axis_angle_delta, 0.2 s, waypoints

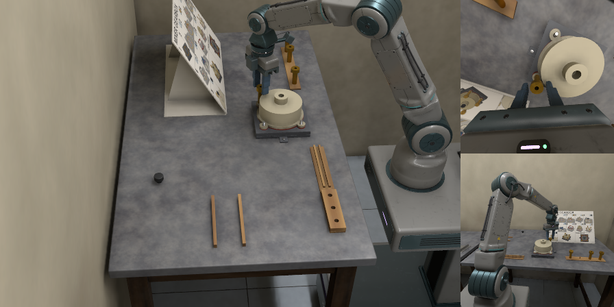R 485 -248 93, 0 0 -100, -46 89 0, 36. Base. Camera 657 1277 1161, -4 -75 -66, -100 5 0

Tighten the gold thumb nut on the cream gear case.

position: 0.0 -0.1 0.0; rotation: 0.00 0.00 1.00 27.5
base: 0.0 0.0 0.0
